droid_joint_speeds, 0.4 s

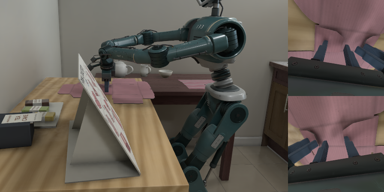R joints 81 28 -90 65 100 -71 34, 578 -118 33, 1 34 -94, 0 -94 -34, 44. L joints 75 5 -77 51 86 -76 41, 580 -24 30, 0 -34 -94, 0 -94 34, 44. Torso joints 389. Base. Camera 552 1415 405, -12 -95 -28, -99 11 3

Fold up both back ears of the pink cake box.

[0.22, 0.18, -0.07, 0.30, 0.09, -0.07, 0.14, 0.24, 0.16, 0.23, -0.06, 0.44, 0.11, -0.09, 0.24, 0.96, -0.006, 0.000, 0.000, 0.000]
